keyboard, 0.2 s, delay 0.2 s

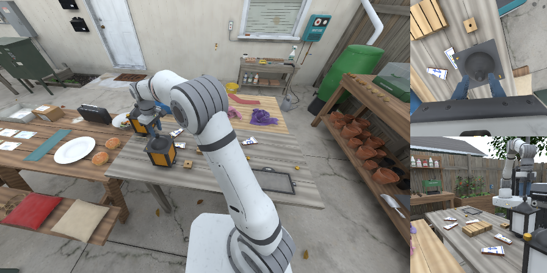R -249 486 506, 1 100 1, -41 1 -91, 41. Base. Camera 760, 0 72 69, 100 0 0

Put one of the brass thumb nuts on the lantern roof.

> d46 f13 w2 q3
